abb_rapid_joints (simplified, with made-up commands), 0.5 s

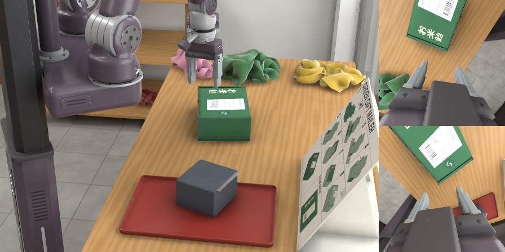R joints -30 24 21 112 -5 22 -7, 361 -26 193, 2 -3 -100, 66 -75 4, 70. L joints 12 29 37 76 17 47 -127, 461 227 182, -9 -24 -97, -98 21 4, 70. Torso joints 799. Base. Camera -286 -1562 896, 32 83 -45, 93 -37 0
T_ROB_R: MoveAbsJ [-29.8,24.0,21.4,111.8,-5.4,22.4,-6.5], v10, fine, tool0;
T_ROB_R: g_MoveTo 70.0;
T_ROB_L: MoveAbsJ [12.1,29.0,37.4,75.9,17.0,47.1,-126.7], v10, fine, tool0;
T_ROB_L: g_MoveTo 69.6;
Set_torso [798.6];
Set_base [0.0,0.0,0.0];

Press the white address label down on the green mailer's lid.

Stop;
